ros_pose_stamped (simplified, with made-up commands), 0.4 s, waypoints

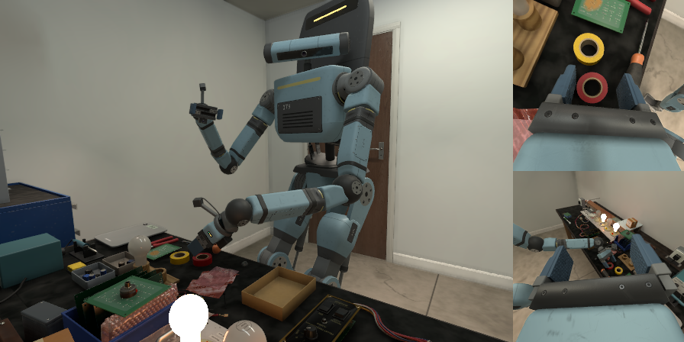R 547 -59 473, 25 97 -8, 95 -23 20, 94. L 707 190 55, 38 -66 -64, -87 -50 0, 67. Camera 1035 969 379, -56 -82 -13, -82 57 -3
right_pose: {position: {x: 0.5472, y: -0.0590, z: 0.4734}, orientation: {x: -0.531, y: -0.506, z: -0.576, w: 0.361}}
right_gripper: {position: 0.0940}
left_pose: {position: {x: 0.7066, y: 0.1896, z: 0.0548}, orientation: {x: 0.785, y: -0.453, z: 0.367, w: 0.211}}
left_gripper: {position: 0.0670}

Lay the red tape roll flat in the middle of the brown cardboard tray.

right_pose: {position: {x: 0.5473, y: -0.0590, z: 0.4733}, orientation: {x: -0.531, y: -0.506, z: -0.576, w: 0.361}}
left_pose: {position: {x: 0.7127, y: 0.1916, z: 0.0280}, orientation: {x: 0.785, y: -0.453, z: 0.367, w: 0.210}}
